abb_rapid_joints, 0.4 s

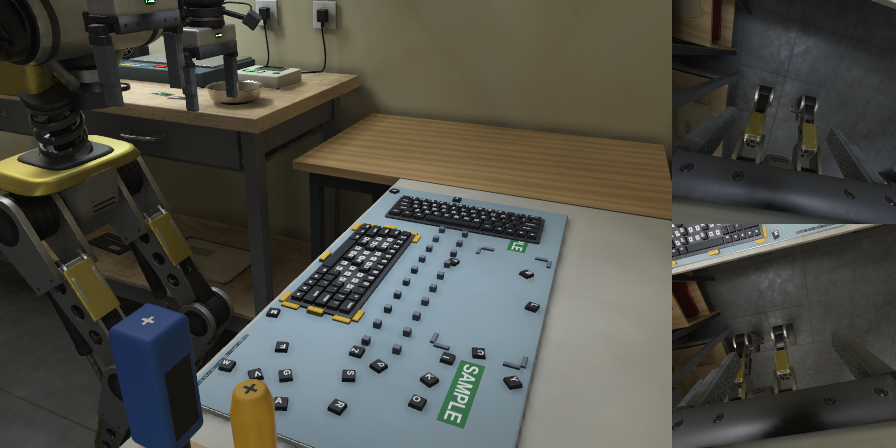R joints 123 53 -98 118 -64 97 -115, 352 -198 305, 0 0 -100, 0 -100 0, 110. L joints 117 25 -97 127 -68 79 -82, 276 47 236, 0 0 -100, 0 -100 0, 110. Torso joints 373. Base. Camera 879 -772 452, -37 83 -43, 92 40 0
T_ROB_R: MoveAbsJ [122.5,53.1,-97.9,118.0,-64.3,97.0,-114.9], vmax, fine, tool0;
T_ROB_R: g_MoveTo 110.0;
T_ROB_L: MoveAbsJ [117.2,25.2,-97.4,127.3,-67.5,79.1,-81.6], vmax, fine, tool0;
T_ROB_L: g_MoveTo 110.0;
Set_torso [373.3];
Set_base [0.0,0.0,0.0];

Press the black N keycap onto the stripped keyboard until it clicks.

T_ROB_R: MoveAbsJ [122.2,53.0,-98.1,117.3,-64.5,97.0,-115.4], vmax, fine, tool0;
T_ROB_L: MoveAbsJ [116.9,25.1,-97.7,126.6,-67.6,79.2,-82.2], vmax, fine, tool0;
Set_base [12.2,0.0,-1.2];
